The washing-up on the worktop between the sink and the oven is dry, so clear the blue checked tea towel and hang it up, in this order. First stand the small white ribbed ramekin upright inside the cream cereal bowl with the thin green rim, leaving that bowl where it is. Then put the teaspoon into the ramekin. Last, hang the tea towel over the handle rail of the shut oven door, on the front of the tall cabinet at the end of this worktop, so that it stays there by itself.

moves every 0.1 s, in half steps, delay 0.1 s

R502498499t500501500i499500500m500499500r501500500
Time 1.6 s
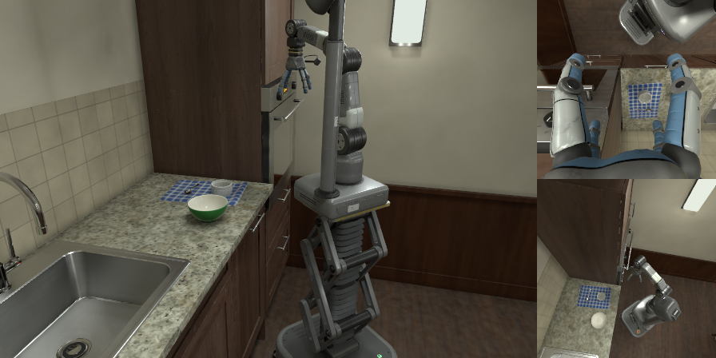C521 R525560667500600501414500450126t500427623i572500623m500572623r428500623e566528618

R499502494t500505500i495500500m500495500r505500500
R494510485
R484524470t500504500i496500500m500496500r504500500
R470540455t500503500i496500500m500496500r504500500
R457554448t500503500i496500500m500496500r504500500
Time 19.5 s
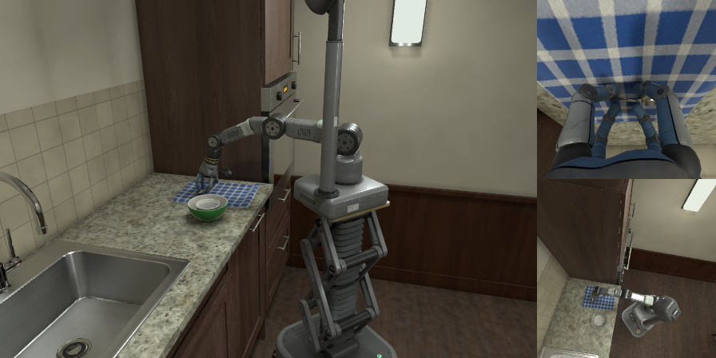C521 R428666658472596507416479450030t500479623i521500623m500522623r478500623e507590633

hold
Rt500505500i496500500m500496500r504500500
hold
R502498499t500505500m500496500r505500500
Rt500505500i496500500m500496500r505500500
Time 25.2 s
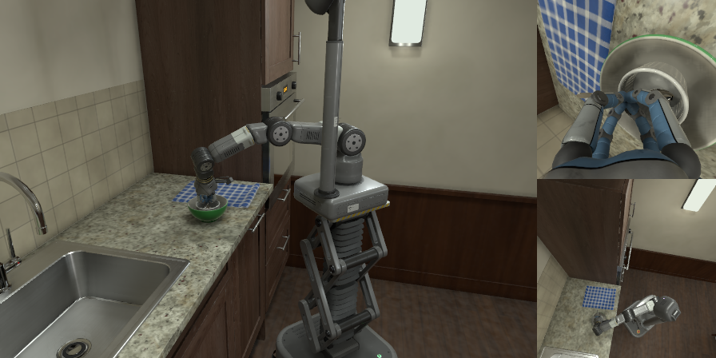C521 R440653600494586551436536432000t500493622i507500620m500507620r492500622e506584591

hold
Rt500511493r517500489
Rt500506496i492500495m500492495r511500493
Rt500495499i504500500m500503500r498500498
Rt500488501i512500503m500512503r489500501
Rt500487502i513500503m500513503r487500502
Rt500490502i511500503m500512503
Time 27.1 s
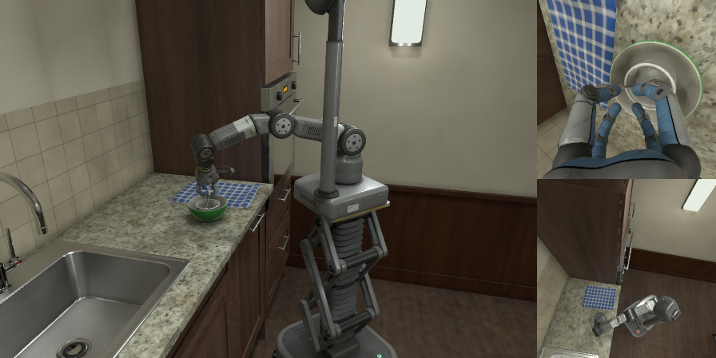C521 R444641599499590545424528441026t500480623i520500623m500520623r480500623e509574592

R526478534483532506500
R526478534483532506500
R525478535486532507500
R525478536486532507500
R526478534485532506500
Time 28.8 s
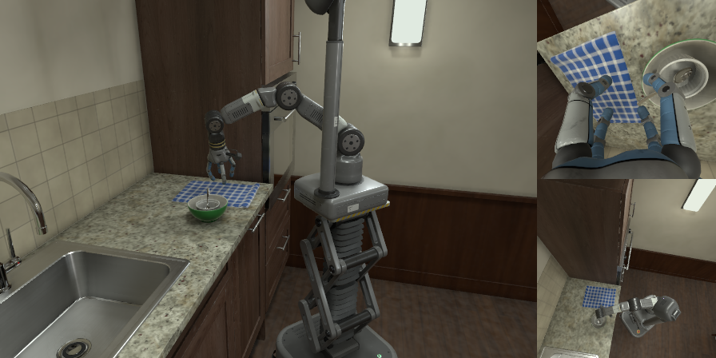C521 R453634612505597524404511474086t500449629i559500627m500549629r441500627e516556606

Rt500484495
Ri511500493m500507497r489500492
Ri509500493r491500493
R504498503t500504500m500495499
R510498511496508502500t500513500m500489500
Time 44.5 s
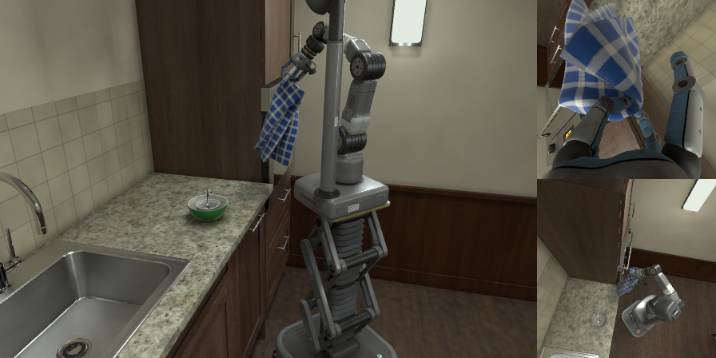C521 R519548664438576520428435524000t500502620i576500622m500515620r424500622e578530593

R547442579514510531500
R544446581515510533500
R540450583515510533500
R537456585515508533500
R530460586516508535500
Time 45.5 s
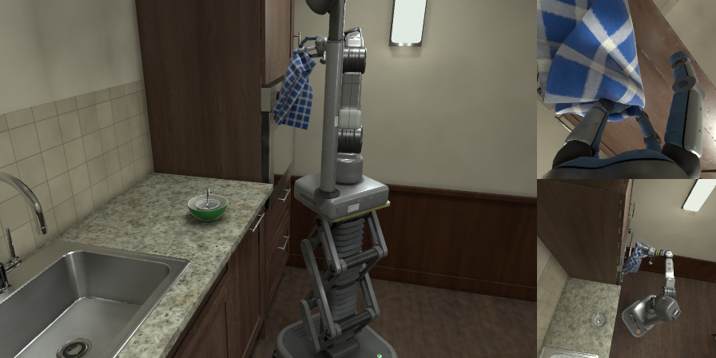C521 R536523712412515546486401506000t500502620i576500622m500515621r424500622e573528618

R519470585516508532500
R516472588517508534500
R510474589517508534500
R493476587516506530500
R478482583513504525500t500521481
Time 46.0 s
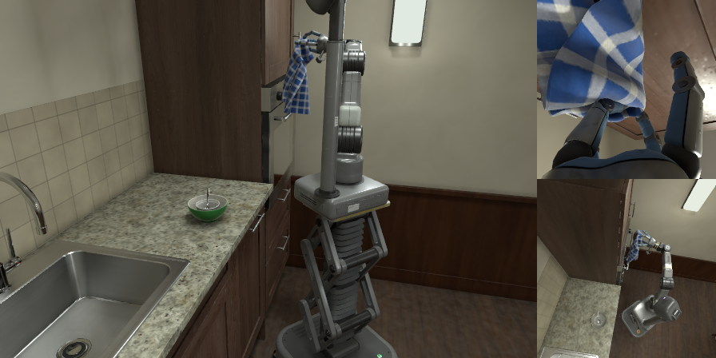C521 R537516736415483551514401491000t500502620i576500622m500515621r424500622e576534638

R462488576510502520500m500467474
R452492568508502516500
R447500563506502512500
R451508554
R470530533499500498500
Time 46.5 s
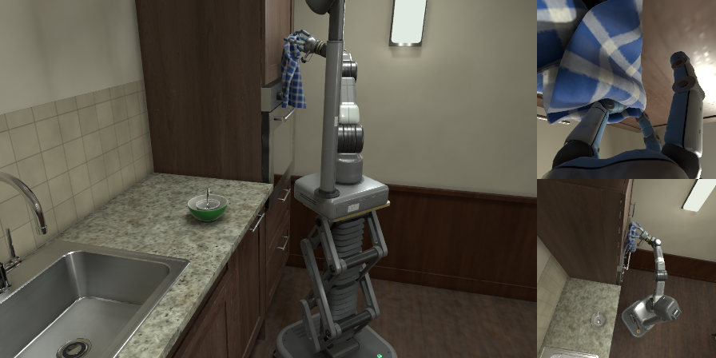C521 R525516753418472550524404486000t500502620i576500622m500516621r424500622e572546657

R492554511495500489500
R504564498490500485500
R504566495489500483500
R503568496488500481500
R504568498488500481500
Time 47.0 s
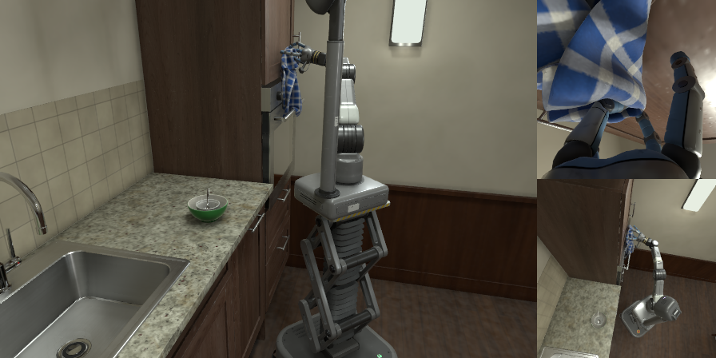C521 R524536755415490552509401495000t500502620i576500622m500515621r424500622e572545657

R505566497489500483500
R509566495489500483500
R512564494491500482500
R517564494492500484500
R519566493490500485500
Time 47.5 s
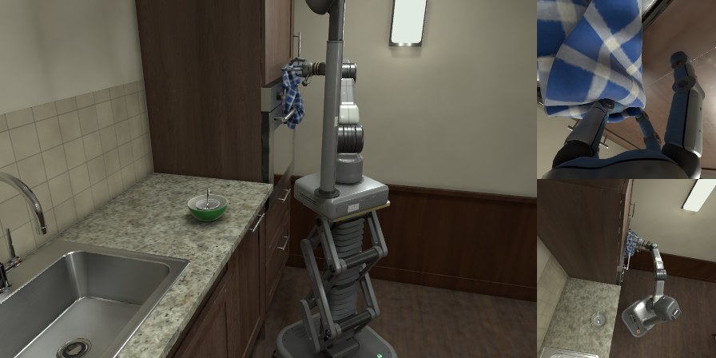C521 R526555754415507552494400504000t500502620i576500622m500515621r424500622e573545656

R517566494490500485500
R512564494490500485500
R509566495490500485500
R507566496489500483500
R505564497489500483500
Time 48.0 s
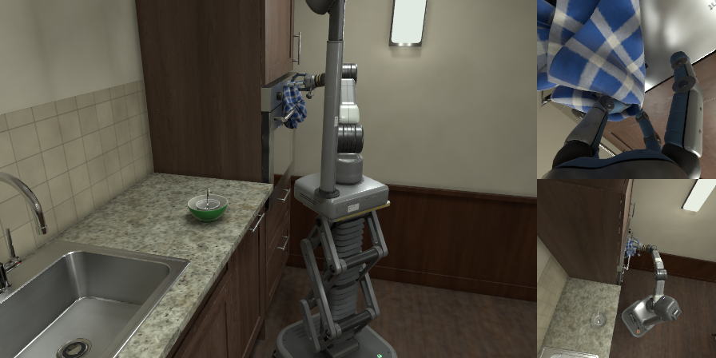C521 R529572753417523551481403512000t500502620i576500622m500515621r424500622e574546657

R504550498494500488500
R502532499495500491500
R501514497
hold
hold
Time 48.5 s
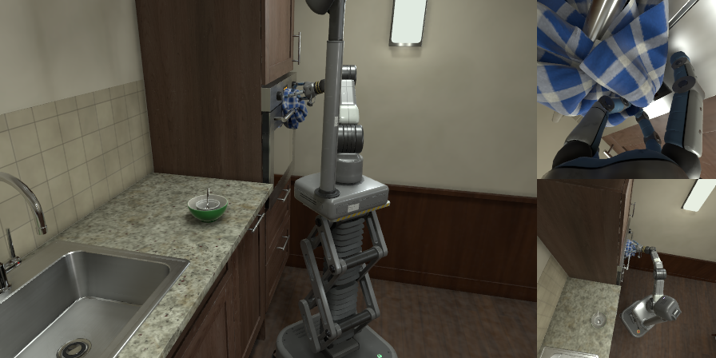C521 R529581753419531550474405516000t500502620i576500622m500515621r424500622e574547658

hold
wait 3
R502496495
hold
hold
hold
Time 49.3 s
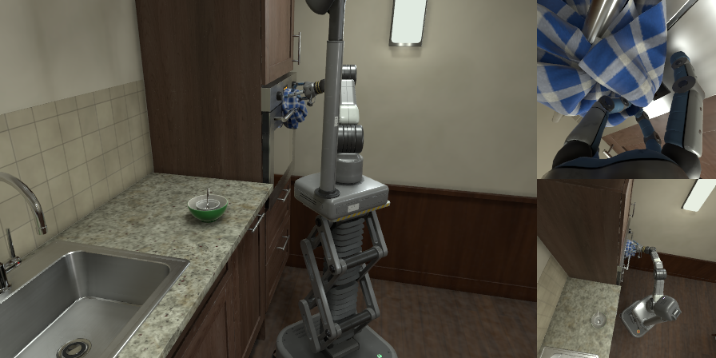C521 R529580753419531550474405516000t500502620i576500622m500515621r424500622e574547658

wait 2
R501486497502500504500
R501472497504500507500
R501452497507500510500
R499436498509500513500
R497428499511500517500
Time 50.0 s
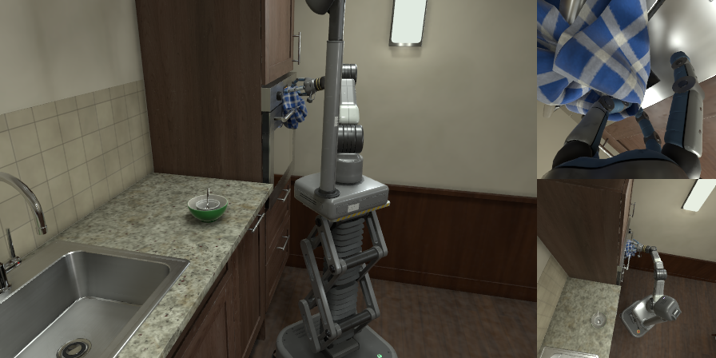C521 R528569753417521551482402511000t500502620i576500622m500515621r424500622e574545656

R496424500511500517500
R492422502511500517500
R489424501512500519500
R487428500511500517500
R487432500508500516500
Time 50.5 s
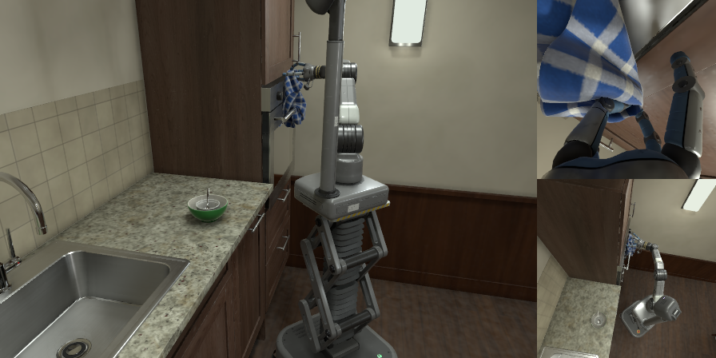C521 R525549754415503552498400502000t500502620i576500622m500515621r424500622e573544655

R489446501507500514500
R494464501506500508500
R498482501
R502494499501500502500
hold
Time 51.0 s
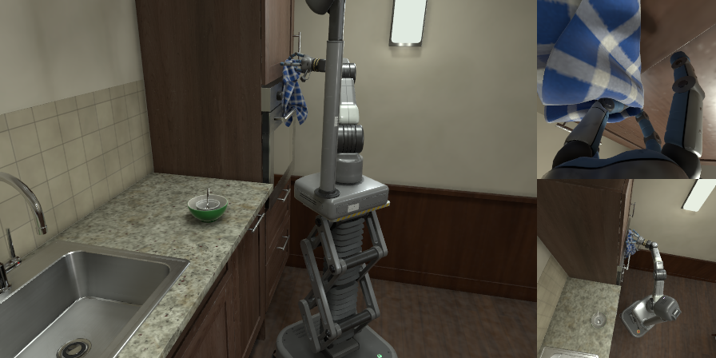C521 R524543754415497552503400498000t500502620i576500622m500515621r424500622e572545656

hold
hold
hold
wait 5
R501486497502500504500
R501472497504500507500
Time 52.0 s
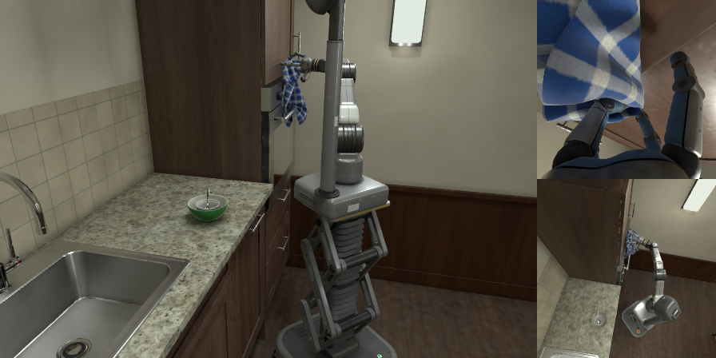C521 R524543754415496552503400498000t500502620i576500622m500515621r424500622e572545656

R499454498508500512500
R499440498510500515500
R499434498511500517500
R499432498511500517500
R497432499511500517500
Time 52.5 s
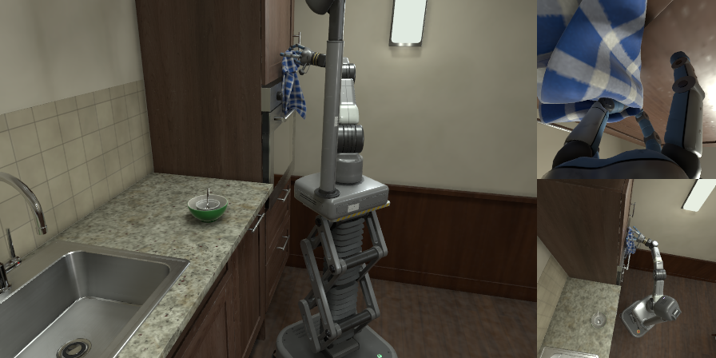C521 R523529754416482551515402491000t500502620i576500622m500515621r424500622e572546657

R497436499510500515500
R499450498507500514500
R502466499505500511500
R503480496
hold
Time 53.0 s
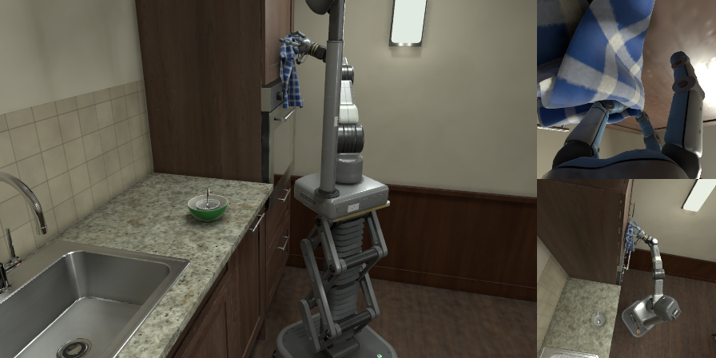C521 R522516755419469549527405484000t500502620i576500622m500515621r424500622e571548659

hold
hold
hold
hold
hold
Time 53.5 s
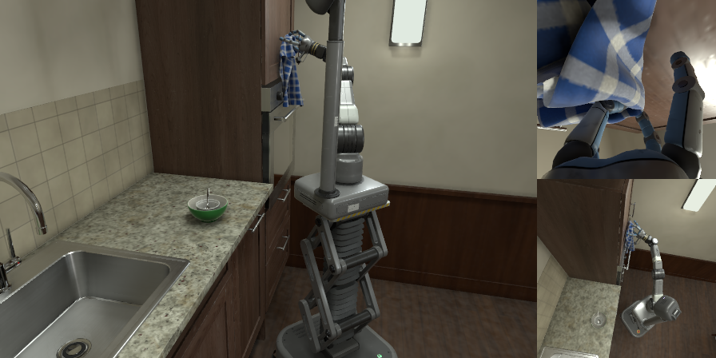C521 R522515755419469549527405484000t500502620i576500622m500515621r424500622e571548659

hold
hold
hold
hold
hold
hold
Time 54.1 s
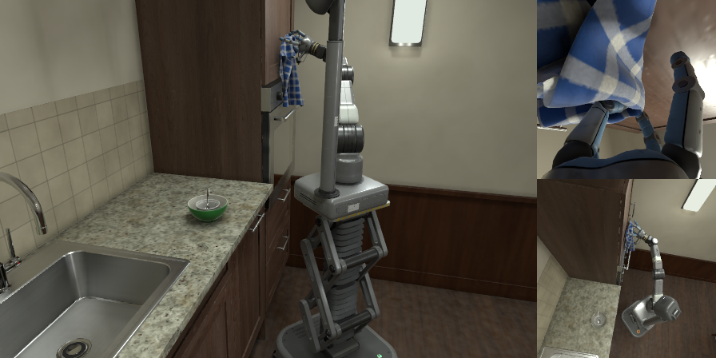C521 R522515755419469549527405484000t500502620i576500622m500515621r424500622e571548659

hold
R501506493500498500500
R497514486499496498500
R495524478498492496500
R492530471497488495500
R491526464497486495500
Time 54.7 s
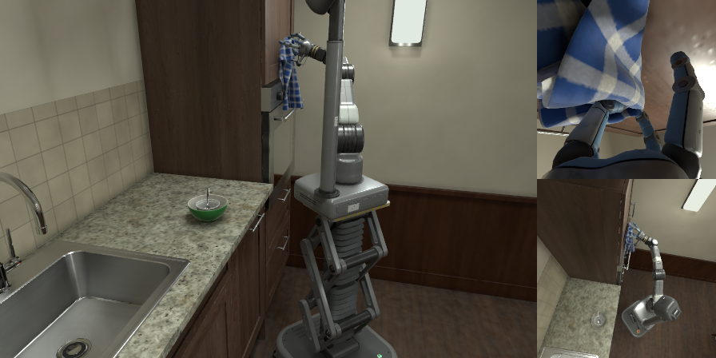C521 R521521750415471545525404487000t500502620i576500622m500515621r424500622e571545657

R488522459497484495500
R489518456497484495500
R488514455499484494500
R488514455499482494500
R486514455499482494500
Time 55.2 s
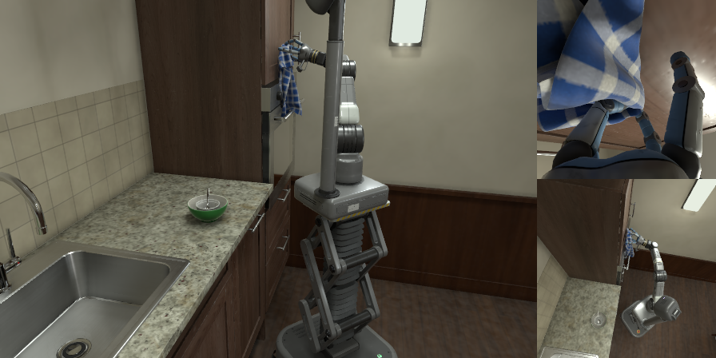C521 R517527738408477531521403493000t500502620i576500622m500515621r424500622e571541652

R487514457497484495500
R487512457497484495500
R491510464499486494500
R493506474500490496500
R498502483499494498500
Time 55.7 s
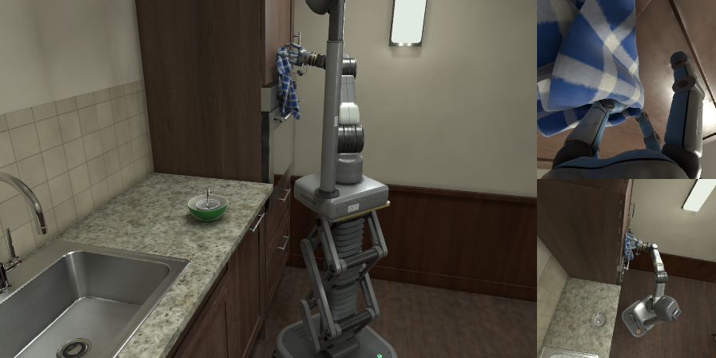C521 R514530729404482521518402496000t500502620i576500622m500515621r424500622e571539649

R501498493
hold
hold
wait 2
R505494506497506495500
R508490516496512488500
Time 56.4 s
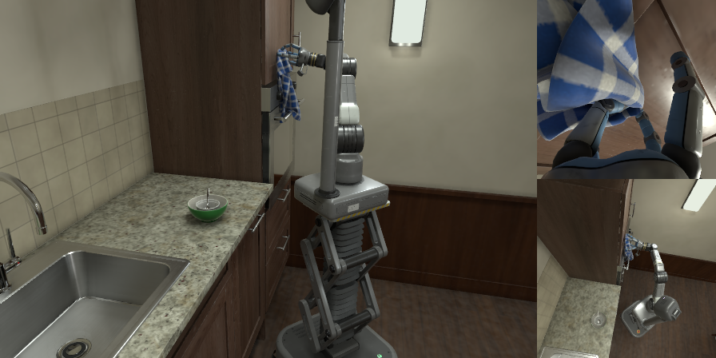C521 R514530730404485523514401498000t500502620i576500622m500515621r424500622e571539648

R512488523495518482500
R513486529493522477500
R516486535490524476500
R518492540492524480500
R521512545494524485500
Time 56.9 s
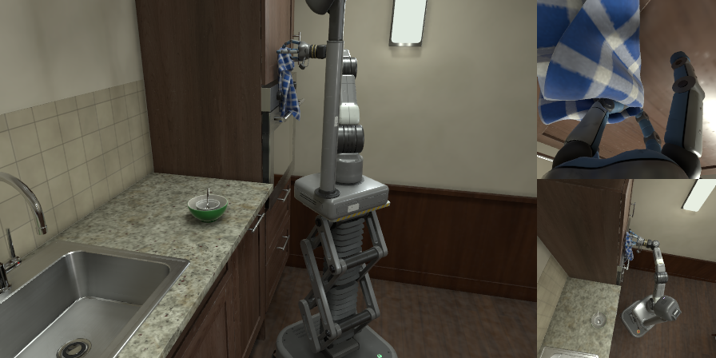C521 R517528739409505540496400503000t500502620i576500622m500515621r424500622e571539649

R524530551496522488500
R525544552497518495500
R524556551499516498500
R523560544499512498500
R519558537499510498500
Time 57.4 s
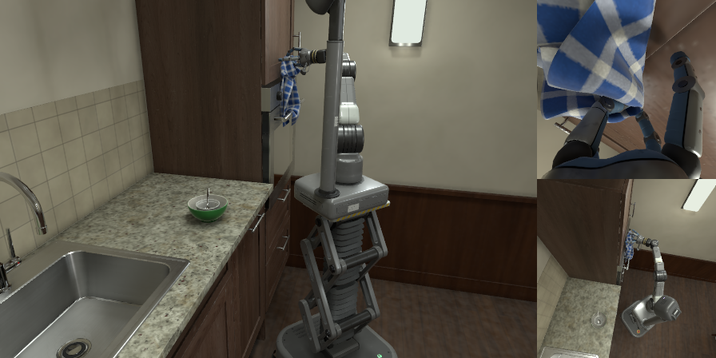C521 R523543754417511555491401506000t500502620i576500622m500515621r424500622e572543654

R516558532498508496500
R515556528498506496500
R511544521
R508528512499502498500
R505510504
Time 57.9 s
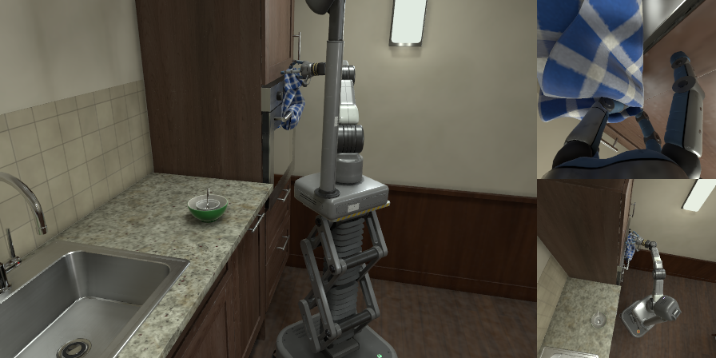C521 R526555761419513557489401508000t500502620i576500622m500515621r424500622e572548659

R502500499
hold
hold
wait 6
R510504502
R522512507496502497500
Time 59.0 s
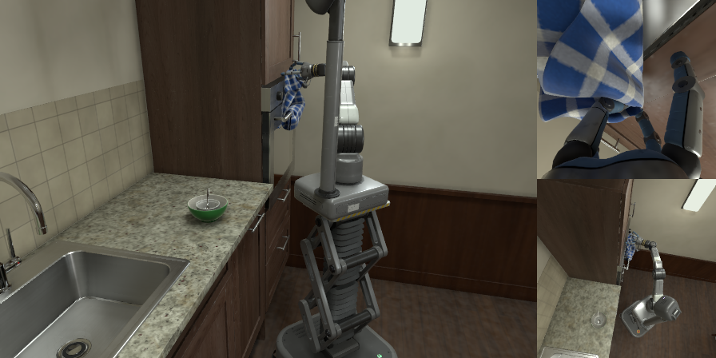C521 R527556761420514558489401508000t500502620i576500622m500515621r424500622e573548659

R530524514495504496500
R532538518495504494500
R523550519496502493500
R513554520496502493500
R507556519495502494500
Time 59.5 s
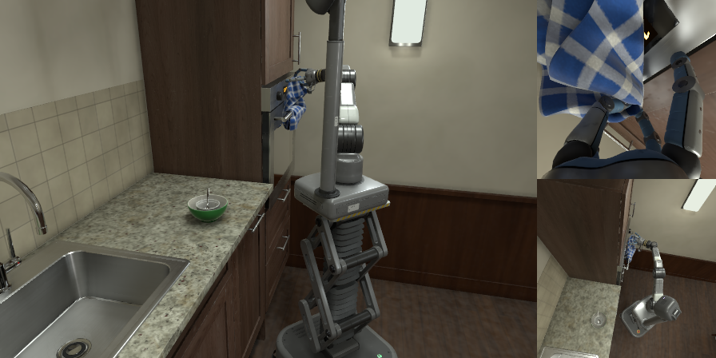C521 R533569767422522559483402513000t500502620i576500622m500515621r424500622e575553664

R506554517495502494500
R506542512
R505528509498502496500
R504512503499500498500
hold
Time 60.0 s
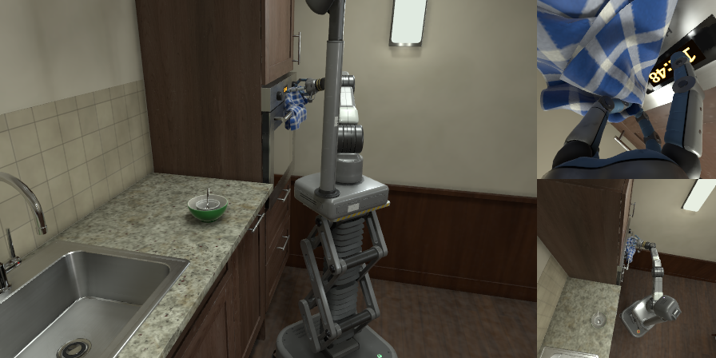C521 R534578770423525559480403516000t500502620i576500622m500515621r424500622e575558668

hold
hold
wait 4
R513500495
R530504493
R549508491
